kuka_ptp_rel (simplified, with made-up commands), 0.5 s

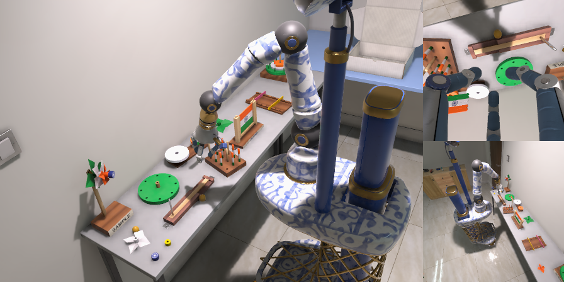R joints 0 5 29 130 -15 33 -6, 405 156 217, 25 2 -97, 66 73 19, 41, tips 0 -28 146, 25 14 146, -25 15 147. Torso joints 525. Base. Camera -331 1031 1106, 50 -64 -59, -83 -55 -11

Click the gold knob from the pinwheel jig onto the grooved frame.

PTP_REL {A1 -2.70, A2 3.31, A3 -1.33, A4 4.16, A5 -10.37, A6 -9.15, A7 4.52}
GRIP(31.6)
SET_thumb({thumb_x 0.0, thumb_y 2.1, thumb_z 0.0})
SET_index({index_x -1.4, index_y -1.3, index_z -0.4})
SET_middle({middle_x 2.4, middle_y -1.2, middle_z -0.1})
